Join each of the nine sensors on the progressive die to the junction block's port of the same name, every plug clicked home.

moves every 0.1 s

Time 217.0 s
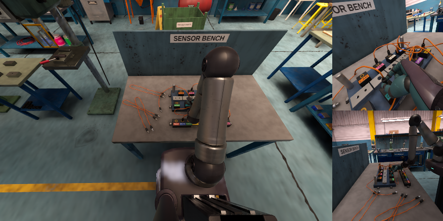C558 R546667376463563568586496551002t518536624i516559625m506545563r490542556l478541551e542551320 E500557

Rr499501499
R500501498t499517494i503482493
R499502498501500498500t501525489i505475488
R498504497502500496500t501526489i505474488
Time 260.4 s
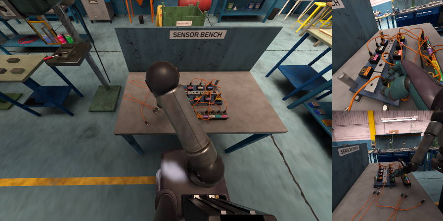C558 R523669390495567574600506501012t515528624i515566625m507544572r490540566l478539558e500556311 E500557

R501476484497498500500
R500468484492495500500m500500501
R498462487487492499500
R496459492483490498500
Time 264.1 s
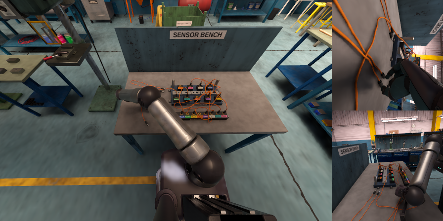C558 R472680370554571455564500577010t515529624i516565625m507543574r490540566l478539559e485593323 E500557

R504513497
R505514496
R506513495
R509510493
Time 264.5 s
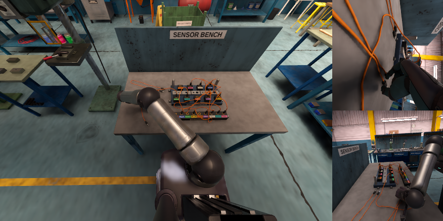C558 R473685369554571455564500577010t515529624i516565625m507543574r490540566l478539559e484594323 E500557

R511506491
R512502490
R511500491
R509500492
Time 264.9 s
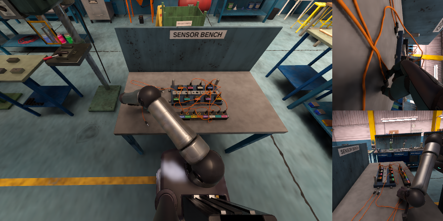C558 R476687367554571455564500577010t515529624i516565625m507543574r490540566l478539559e485592323 E500557

Rt500501500i500499500
R504500497t501511497i501490497m500500499r500500498l501500499
Rt502519494i503482494m500500497r500500497l501501497
Rt501510497i501490497
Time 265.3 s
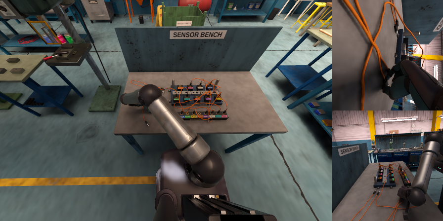C558 R478687365554571455564500577002t515535623i516560624m507543573r490540565l479539558e486590323 E500557

R501499499t500500501i500500501m500500497r500500497l501500497
Rt500499501m500500497r500500497l500500498
Rt500502500i500498500m500500497r500500497l500500498
Ri500497499m500500497r500500497l500500498
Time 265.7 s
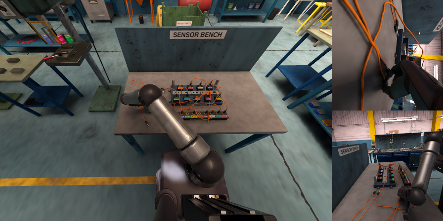C558 R478687365554571455564500577004t515533624i516561625m507544569r490540562l479540555e486590323 E500557

Rt501507498i501494498m500500497r500500497l500501498
R502499500m500500497l500501498
Rm500500497r500501498
R503499501l500501498
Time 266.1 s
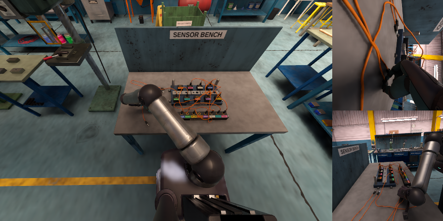C558 R478687366554571455564500577003t515534623i516560624m507544565r491540558l479541552e486590323 E500557

R503499501m500501498
Ri500494498r499501499
R501497500t501507498
R501494499i501493498r499501499
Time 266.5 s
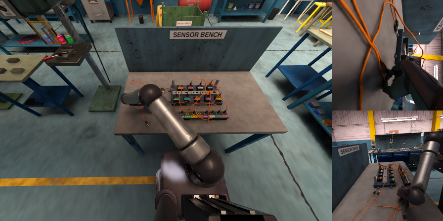C558 R478687366554571455564500577003t515534623i516560624m507545563r490541557l478542551e486590323 E500557

R501490499r500501499
R501487499
R501486499
R501486499
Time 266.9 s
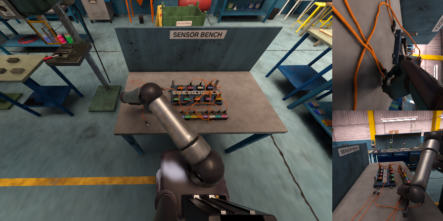C558 R478683366554571455564500577003t516534623i516560624m507545563r490542556l478542551e487587323 E500557

R501489499
hold
hold
hold
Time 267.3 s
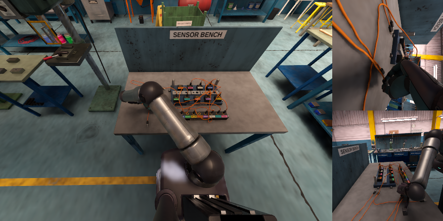C558 R478681366554571455564500577003t516534623i516560624m507545563r490542556l478542551e487586323 E500557

hold
hold
R502489499501500501500
R503480498502501502500
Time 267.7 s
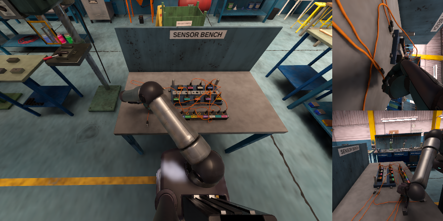C558 R478680366554571455564500577003t516534623i516560624m507545563r490542556l478542551e488585323 E500557

R505471497505504505500
R507469496508508508500e514465492
R509465496510511511500
R510463496512512512500
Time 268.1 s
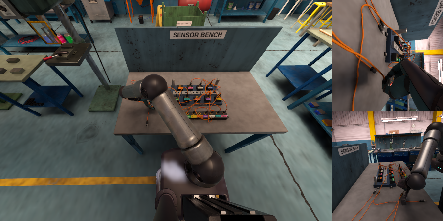C558 R480671365545578457570500572003t516534623i516560624m507545563r490542556l478542551e492574320 E500557

R511460495513513513500
R511460494514514512500
R512459493515514512500
R512460493516514511500
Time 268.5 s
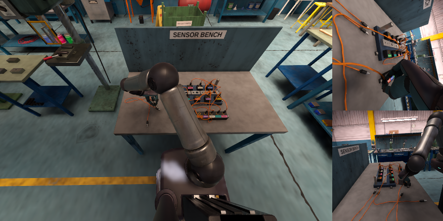C558 R482658364526590465580500560003t515534623i516560624m507545563r490542556l478542551e501559315 E500557

R514461492516514511500e523461471
R516462490516514510500
R520465489517514509500
R523467486517514508500
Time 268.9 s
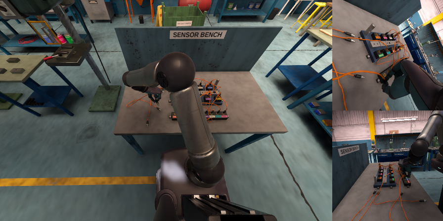C558 R486646362510598480589500546003t515534623i516560624m507545563r490542556l478542551e510545305 E500557

R528472485517514508500
R531478483518514507500
R534485481518514506500
R535491479518514505500
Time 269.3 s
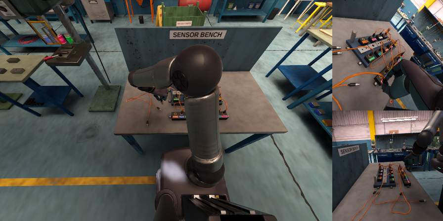C558 R496638358500600500595500531003t515534623i516560624m507545563r490542556l478542551e518536292 E500557

R535498479518514505500
R535504479519514504500
R534512480519514503500
R531518481519514503500
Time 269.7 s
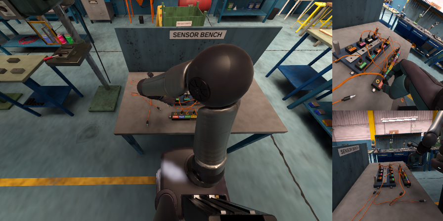C558 R507639352497597522599499515003t515534623i516560624m507545563r490542556l478542551e524531283 E500557

R527524483519514502500
R522529485519514501500
R518533488519514500500
R514536491520514499500
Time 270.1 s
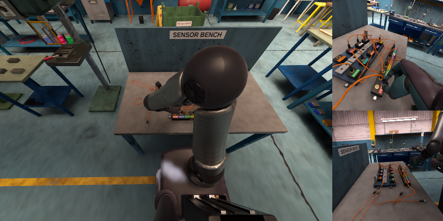C558 R515648348501590544600499499003t515534623i516560624m507545563r490542556l478542551e520532284 E500557

R511538493520514499500
R509538495519513498500e451529525
R507536498518513498500
R506532502516511498500
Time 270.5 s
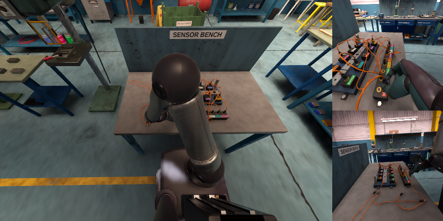C558 R518660347511578561599499483003t515534623i516560624m507545563r490542556l478542551e505541293 E500557

R505529509512509498500
R505525515508506499500
R504519518
R502512517
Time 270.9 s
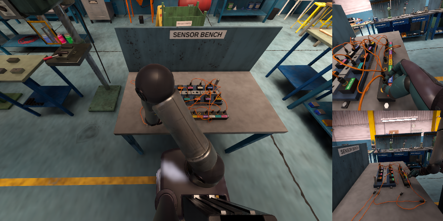C558 R520668351518571568597499475003t515534623i516560624m507545563r490542556l478542551e495551300 E500557

R501506511
R501501506
hold
hold
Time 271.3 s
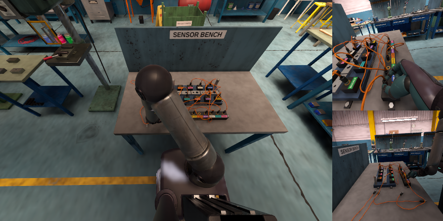C558 R520671355518570569597500475003t515534623i516560624m507545563r490542556l478542551e494553302 E500557

hold
hold
hold
hold
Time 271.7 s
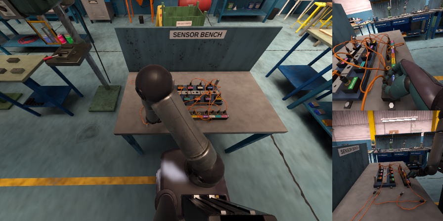C558 R520670355518570569597500475003t515534623i516560624m507545563r490542556l478542551e494553302 E500557

hold
R501501499
R501503499
R501505499500500501500
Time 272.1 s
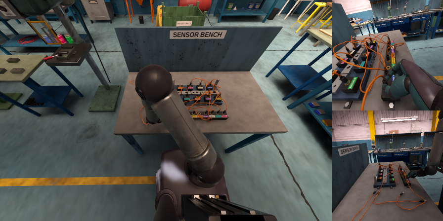C558 R520671355518570569597500475003t515534623i516560624m507545563r490542556l478542551e494553302 E500557

R501505499
R501504499
R501504499
R500504499500500499500
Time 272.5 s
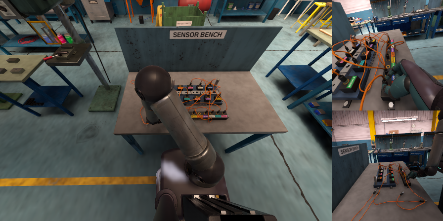C558 R520672355518570569597500475003t516534623i516560624m507545563r490542556l478542551e494554303 E500557

R500504499500500498500t500508498i501493498r500501499
R500504499499500497500t499510497i501491497
R501505499t499512497i501490497
R501504499499500498500t499513496i502488496
